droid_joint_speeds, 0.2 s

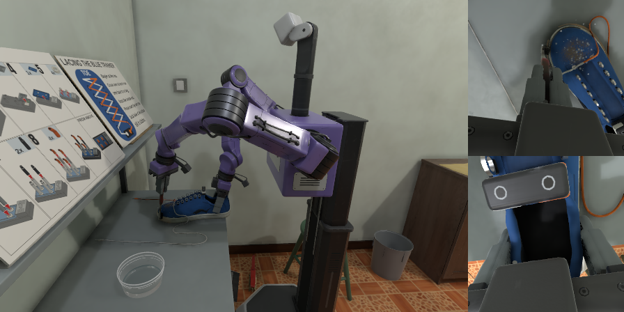R joints 137 -7 38 131 -95 -32 135, 349 -45 44, 28 3 -96, 8 -100 -1, 73. L joints 121 20 52 94 -50 -59 41, 549 40 157, 21 -17 -96, -58 -81 1, 9. Torso joints 739. Base. Camera 321 885 567, -4 -95 -31, -100 4 2

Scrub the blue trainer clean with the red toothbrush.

[0.00, 0.00, 0.00, 0.00, 0.01, 0.00, -0.01, 0.33, 0.24, -0.19, -0.25, 0.04, 0.40, 0.00, 0.99, 1.00, -0.001, 0.000, 0.000, 0.00]
